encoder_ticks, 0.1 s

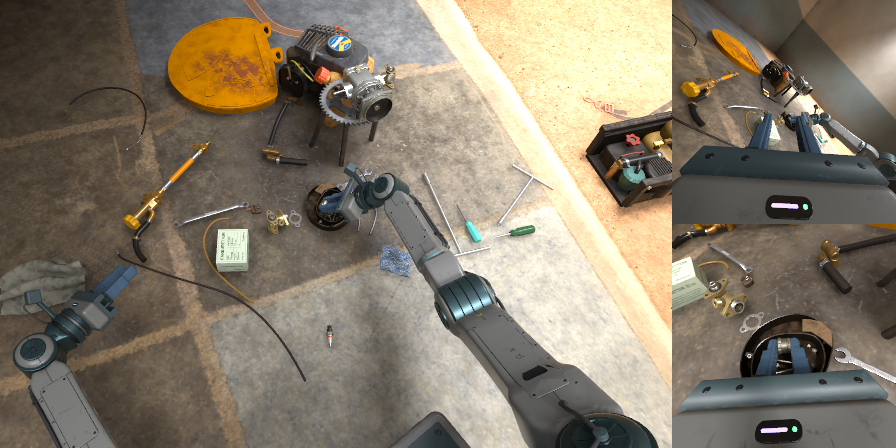R joints 46 21 29 61 -53 109, 815 -415 28, 62 41 -67, 53 -85 -3, 18. L joints 47 3 42 88 -70 130, 822 90 210, 38 -92 -9, -69 -35 64, 33. Torso joints 25. Camera 228 87 1167, 39 -36 -85, -61 -79 6
2568,2283,2377,2747,1444,3293,18,2582,2087,2520,3047,1252,3524,33,25

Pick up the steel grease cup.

2564,2284,2387,2745,1440,3299,11,2582,2086,2521,3045,1253,3519,33,25
